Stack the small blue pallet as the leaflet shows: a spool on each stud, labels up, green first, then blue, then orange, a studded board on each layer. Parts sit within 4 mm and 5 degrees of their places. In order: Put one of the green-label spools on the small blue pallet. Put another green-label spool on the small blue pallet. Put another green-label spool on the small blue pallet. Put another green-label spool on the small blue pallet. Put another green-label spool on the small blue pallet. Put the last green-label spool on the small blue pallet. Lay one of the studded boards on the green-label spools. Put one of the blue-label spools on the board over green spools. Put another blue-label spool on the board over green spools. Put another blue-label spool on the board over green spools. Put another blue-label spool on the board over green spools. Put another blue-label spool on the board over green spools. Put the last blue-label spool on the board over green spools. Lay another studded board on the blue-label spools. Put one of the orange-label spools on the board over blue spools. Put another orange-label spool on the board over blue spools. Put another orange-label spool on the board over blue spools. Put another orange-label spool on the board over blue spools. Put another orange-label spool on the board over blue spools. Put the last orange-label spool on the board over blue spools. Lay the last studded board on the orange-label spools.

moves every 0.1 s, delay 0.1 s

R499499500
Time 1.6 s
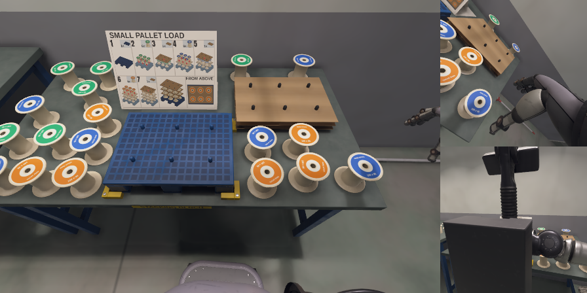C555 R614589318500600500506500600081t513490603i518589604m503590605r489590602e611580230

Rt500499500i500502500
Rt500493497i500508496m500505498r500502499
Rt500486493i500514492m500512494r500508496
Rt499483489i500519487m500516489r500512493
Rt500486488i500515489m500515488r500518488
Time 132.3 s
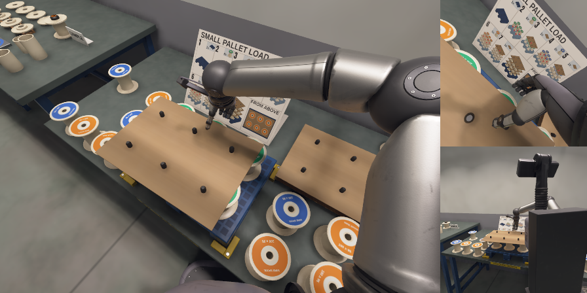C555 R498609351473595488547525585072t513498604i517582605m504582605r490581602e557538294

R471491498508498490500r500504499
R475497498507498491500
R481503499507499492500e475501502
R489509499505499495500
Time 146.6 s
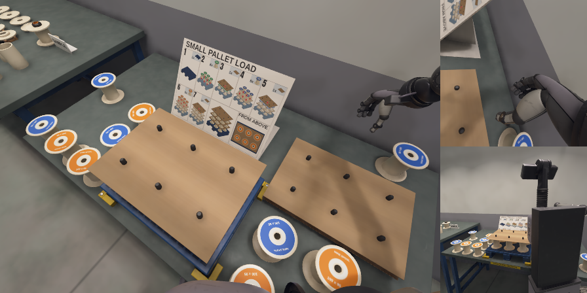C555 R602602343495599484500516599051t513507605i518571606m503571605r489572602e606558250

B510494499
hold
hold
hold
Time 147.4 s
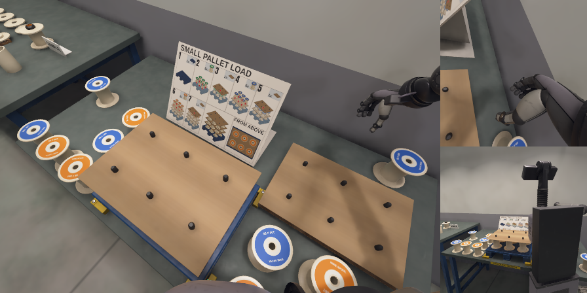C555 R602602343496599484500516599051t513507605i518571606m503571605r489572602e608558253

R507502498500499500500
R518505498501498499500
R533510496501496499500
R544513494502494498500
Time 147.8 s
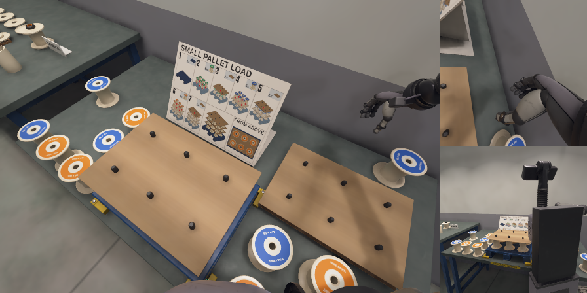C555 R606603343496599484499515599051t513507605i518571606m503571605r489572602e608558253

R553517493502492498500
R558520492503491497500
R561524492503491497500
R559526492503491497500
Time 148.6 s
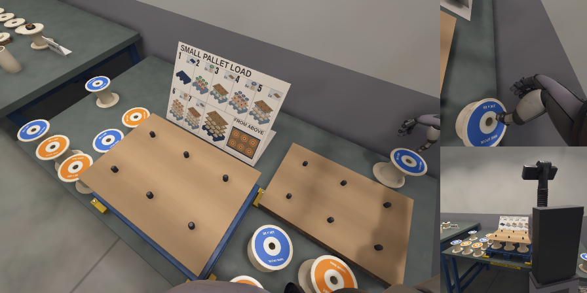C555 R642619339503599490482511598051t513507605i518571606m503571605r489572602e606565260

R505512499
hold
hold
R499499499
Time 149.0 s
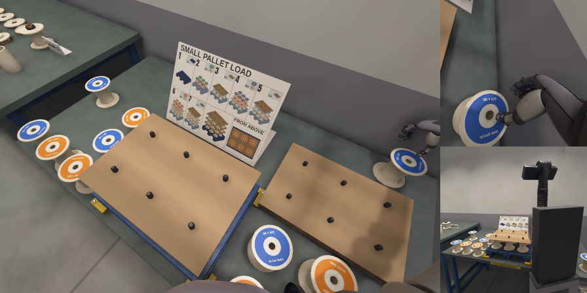C555 R646624339504599490480510597051t513507605i518571606m503571605r489572602e605568264

hold
R499500499
R498508499
R498517499
R498523499
R499524500
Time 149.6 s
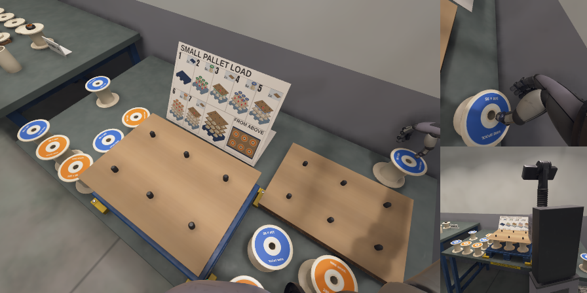C555 R646627339504599490480511597051t513507605i518571606m503571605r489572602e605569265

R499520500
R499515499
R498508499
R499503499
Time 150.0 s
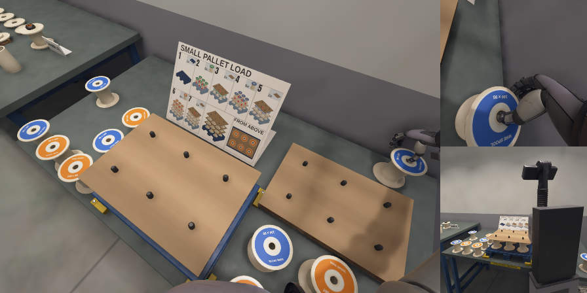C555 R646634339504599490480511597051t513507605i518571606m503571605r489572602e604572266

hold
hold
hold
Rt500505500i500495500m500495500r500495500
hold
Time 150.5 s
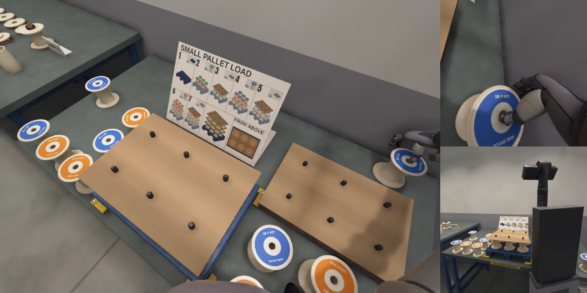C555 R646636338504599490480511597051t513507605i518571606m503571605r489572602e604573267

Rm500495500r500495500
Rt500499500i500495500m500495500r500495500
Rt500499500i500495500m500495500r500495500
Ri500494500m500495500r500495500
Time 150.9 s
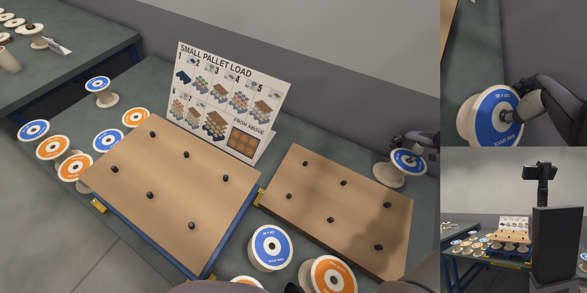C555 R646636338504599490480511597042t513511605i518565606m503565605r490566602e604573267

Ri500494500m500495500r500495500
Ri500494500m500495500r500495500
Ri500494500m500495500r500495500
Ri500494500m500495500r500495500
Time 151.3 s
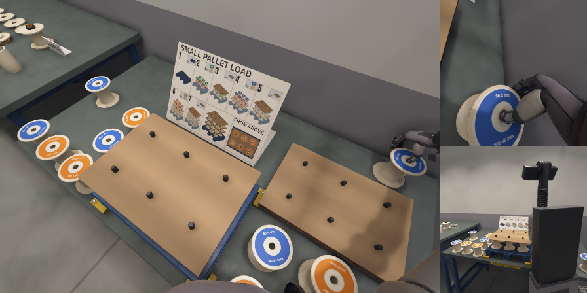C555 R646636338504599490480511597035t513510605i518558606m504559605r490560602e604573267

Ri500494500m500495500r500495500
Ri500499500m500495500r500495500
Rm500495500r500495500
Ri500501499m500495500r500495500
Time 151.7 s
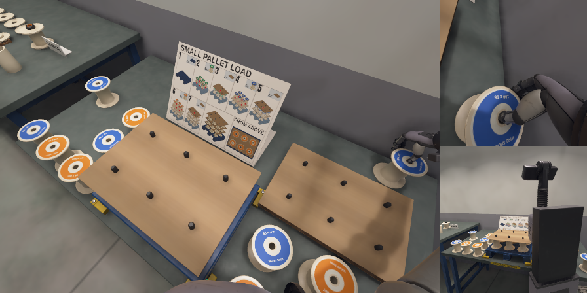C555 R646636338504599490480511597032t513509605i518553606m504553605r490553602e604573267

Rm500495500r500495500
Rm500495500r500494500
Rm500495500r500494500
Rt500508500i500499500m500500499r500499499
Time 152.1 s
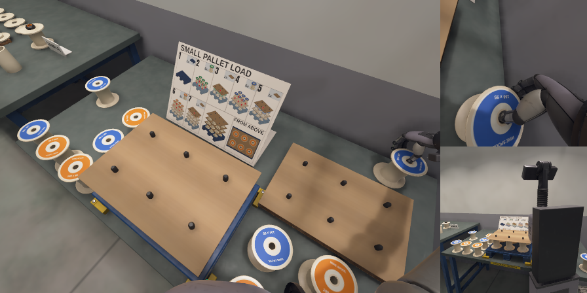C555 R646636338504599490480511597029t513509605i518554605m503547606r489548603e604573267

Rt500514499i500496499m500499499r500500499
Rt501520497i500493498m500498498
R498494500i499493498m500496498r501497499
R498485500t501518497i499491498m500493498
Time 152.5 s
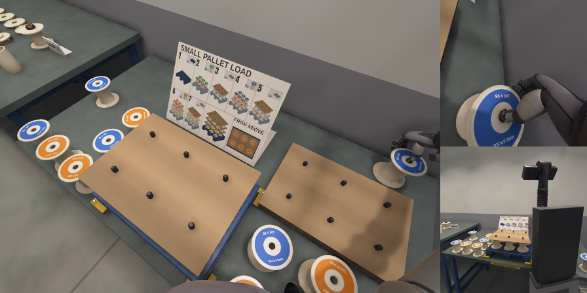C555 R646636338504599490480511597025t513513605i518553605m503547605r489547602e604573267

R495473499t500511499i499493499m500495499r500498499
R490461499499500499500t500509499
R479452498498500499500i500496499e509479473
R466449497497500499500t500511498
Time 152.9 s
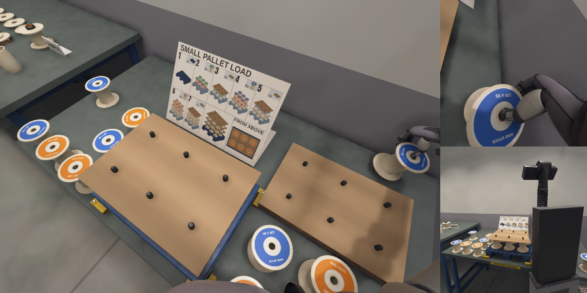C555 R645628338504599490480511597019t513515605i517550605m503544605r490544601e605568263

R455451497496500499500t500513497i500495498m501497498
R449455496495500498500t500514497i500495498m501496498
R445459497495500498500t500514497i500494498
R443462496495500499500i500495499
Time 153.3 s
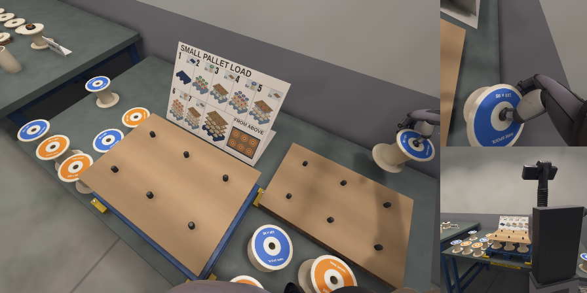C555 R631611338506599485480516597018t513516604i517549604m504545605r489545601e609562253

R441464496495500499500
R440466496494500499500
R439468497494500499500
R438470497494500499500
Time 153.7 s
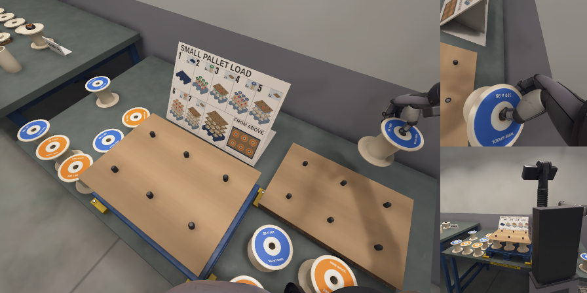C555 R610598336508597479481522596019t513516604i518550605m504545605r489545601e609558250

R438471496495500499500e493483511
R438472496495500499500e491482514
R441474496496500499500
R446477496496499499500
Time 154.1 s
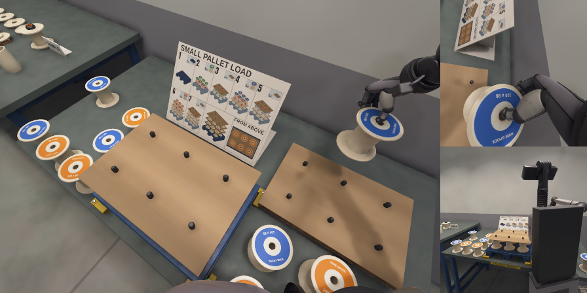C555 R589588334510596473481528594019t513516604i518550605m504545605r489545601e606552253

R456482497
R468487498
R480491498
R490495499
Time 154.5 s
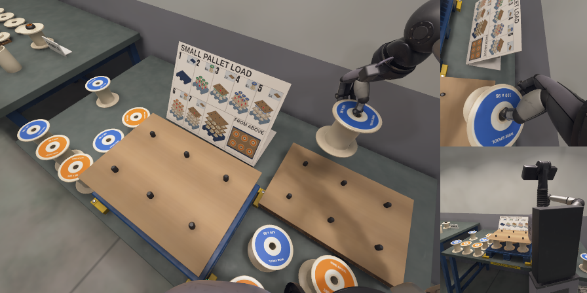C555 R572581333511595470481532593019t513516604i518550605m504545605r489545601e603545258

hold
hold
hold
B500502500
B499509500
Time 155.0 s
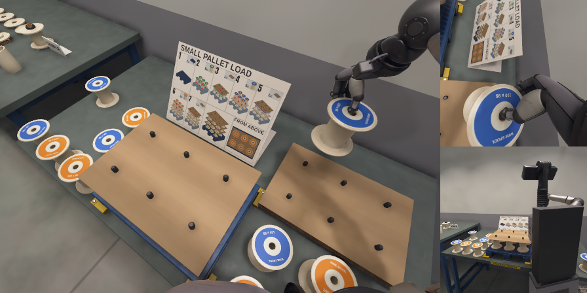C555 R570580333511595470481532593019t513516604i518550605m504545605r489545601e602544258

B498520500
B497530500
B496539500
B495547499
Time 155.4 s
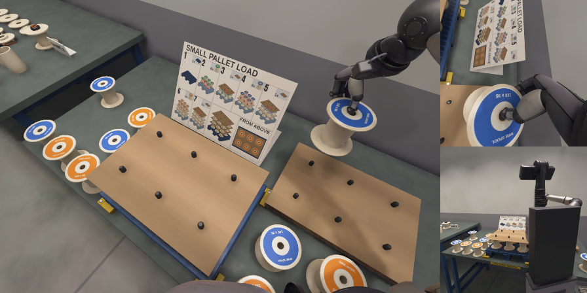C555 R569580333510595470481532593019t513516604i518550605m504545605r489545601e601544258

B495554499
B494559500
B493563500
B493566499
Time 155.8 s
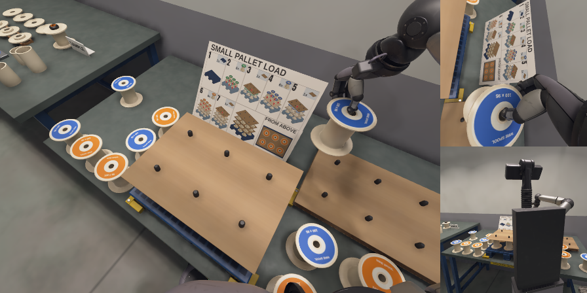C555 R570580333511595470481532593019t513516604i518550605m504545605r489545601e601544258

B494567499
B494566500
B494563500
B494559499
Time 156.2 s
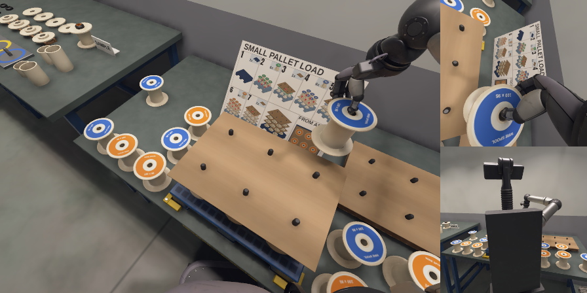C555 R570580333511595470481532593019t513516604i518550605m504545605r489545601e602544258

B494553499
B495546500
B496538500
B497530500
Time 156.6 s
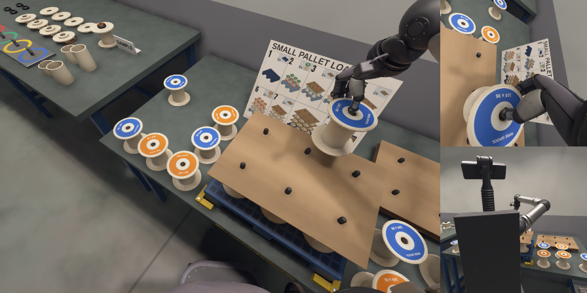C555 R570580333511595470481532593019t513516604i518550605m504545605r489545601e603544258

B498520500
B499509500
hold
hold
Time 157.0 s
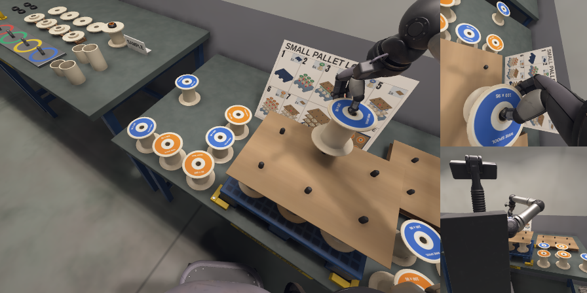C555 R571580333511595470481532593019t513516604i518550605m504545605r489545601e603544258

hold
hold
R497505500
R498512500499500499500
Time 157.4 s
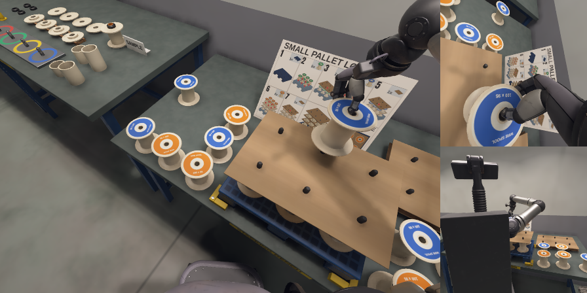C555 R570580333511595470481532593019t513516604i518550605m504545605r489545601e602544258

R499516500
R499514499
R499508499
hold
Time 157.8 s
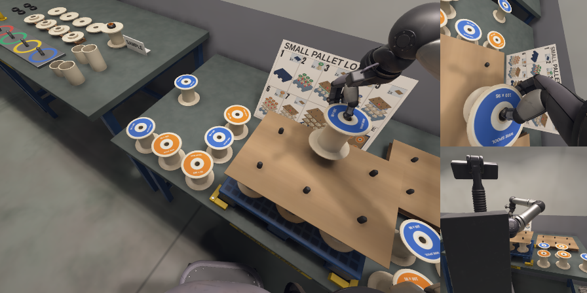C555 R570585333511594469481533593019t513516604i518550605m504545605r489545601e602545258

hold
hold
R499502499501500500500
R499506499502500499500
R499510499
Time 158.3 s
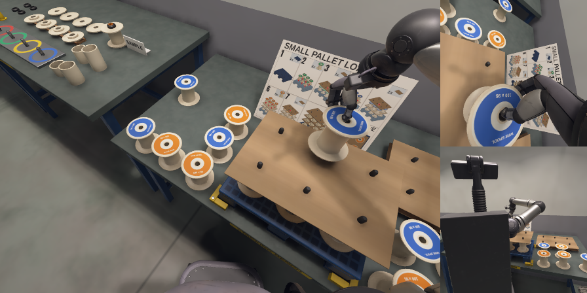C555 R570586333511595469481532593019t513516604i518550605m504545605r489545601e603546258

R499513499
R499514500
R499514500
R499511500
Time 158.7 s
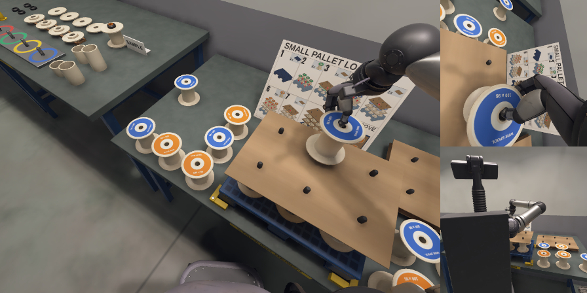C555 R570591333512595471481531593019t513516604i518550605m504545605r489545601e603547258

R499507499
R499503499
hold
hold
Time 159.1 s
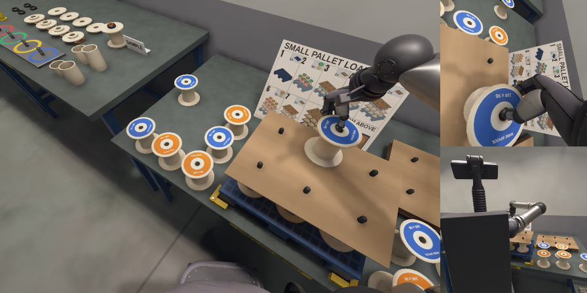C555 R570594333512595471481531593018t513516604i518549604m504545605r489545601e604548258

R499500500t499507499i500498499m500498499
Rt500501500i500501500m500500501
R498499502t500499500i500502500m500502500r500502500
R498499503t500498500i500503500m500503500r500503500
R498499504t500497499i500504500m500504499r500505500
R498499504t500493500i500510501m500512500r500513501
R498498504t500486500i500517501m500522501r500522501
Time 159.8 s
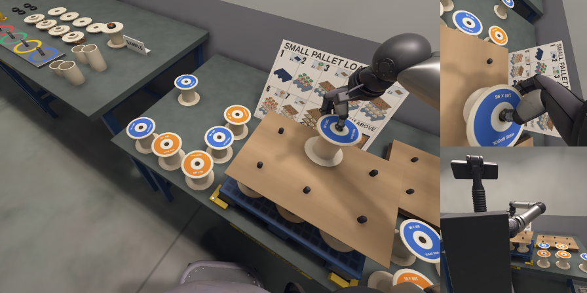C555 R570594334512595471481531593025t513513604i518553604m504548605r489548601e603548259

R498495503t500487500i500515501r500519501
R498489501t500490499i500510500m500513500r500513500
R499484499t500499500
R499487499t500503500
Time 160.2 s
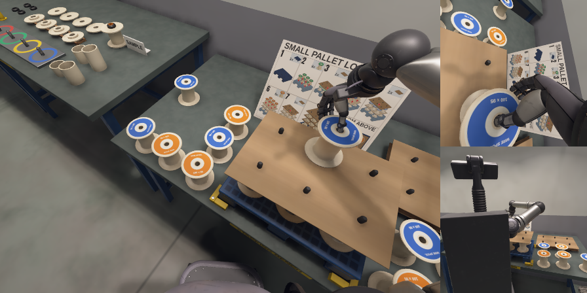C555 R569593335512595471481531593057t512499604i518569606m504569606r489569602e603547259

R499492499t500505501
Rt500506500
Rt500506500
hold
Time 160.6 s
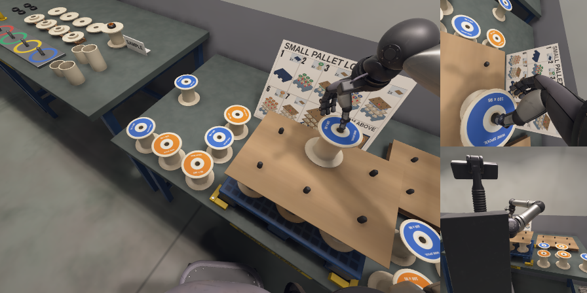C555 R570589335512595471481531593055t512503605i518571605m504571605r489571602e602546259

R499498499501500500500
R499490499
R498481499
R492472502500499500500e495492504
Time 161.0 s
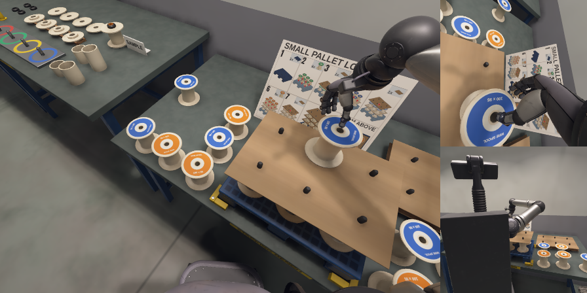C555 R569587335512595471481530593051t512507604i518571605m504571605r489571602e602546259

R483469505500498500500
R467475511500497500500
R453485516500496500500
R442497520501496501500
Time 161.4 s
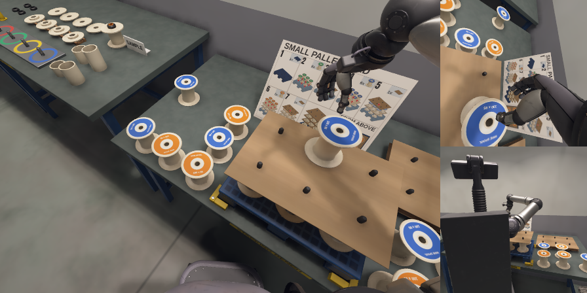C555 R562578337512595472479530593051t512507604i518571605m504571605r489571602e599541262

R438506521501495501500e470488533
R437513522501495501500e468493535
R438519521501495501500
R439523520501494502500
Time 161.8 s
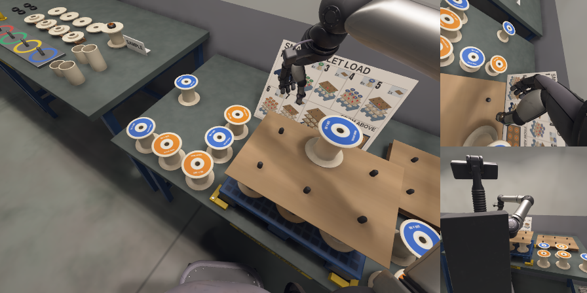C555 R541580345513595473473530592051t512507604i518571605m504571605r489571602e588536274

R441527520501494502500
R443531519501494501500e464509532
R445535519501494501500
R448539517501495501500
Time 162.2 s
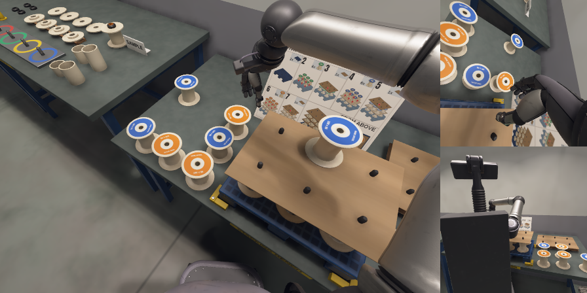C555 R520590352514596475466529589051t512507604i518571605m504571605r489571602e574536286

R452543516501495502500
R457549514501495501500
R463552513501495501500e470529522
R472552509501496501500e477530518
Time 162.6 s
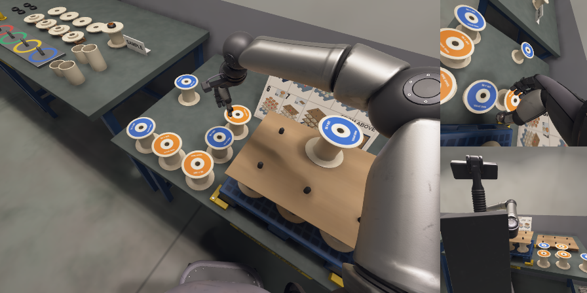C555 R503607358514596476460528587051t512507604i518571605m504571605r489571602e561543295

R482548506501497501500
R491537503
R496526501
R499514500
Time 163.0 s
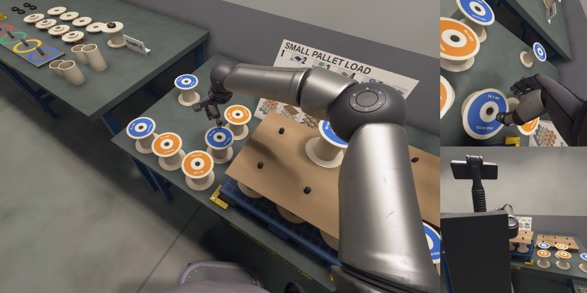C555 R497623360514596477457527586051t512507604i518571605m504571605r489571602e554552301

hold
R500501499
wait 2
R499499499
hold
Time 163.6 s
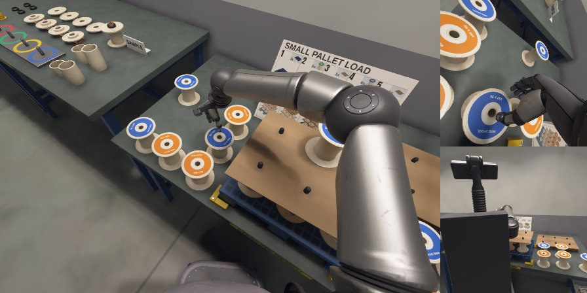C555 R496625360514596477457527586051t512507604i518571605m504571605r489571602e553554301

hold
R500499498
hold
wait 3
R500508500
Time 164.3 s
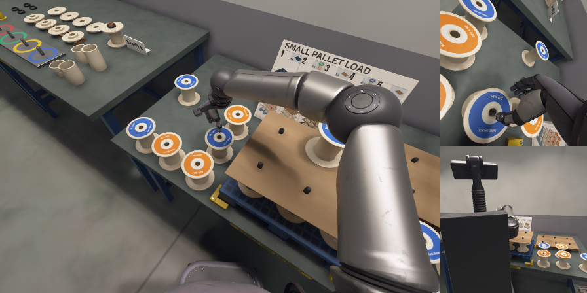C555 R497625360514596477456527586051t512507604i518571605m504571605r489571602e553553301

R500518500
R499524500499500501500
R499524499
R500521499
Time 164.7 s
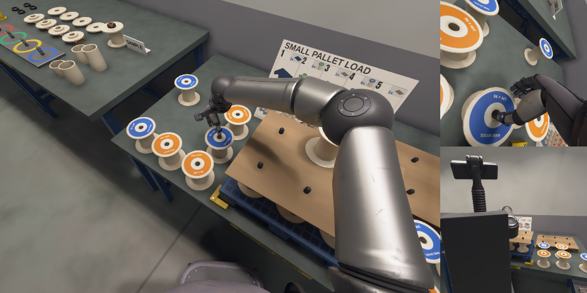C555 R497632360514596476456527586051t512507604i518571605m504571605r489571602e552556302

R500516499e500511502
hold
R499503499
hold
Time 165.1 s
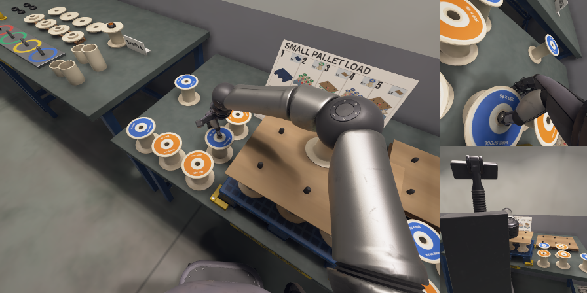C555 R497637360513596476456527586051t512507604i518571605m504571605r489571602e552560303

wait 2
Rt500505500i500495500m500495500r500495500
hold
Rt500505500i500495500m500495500r500495500
Rt500499500i500495500m500495500r500495500
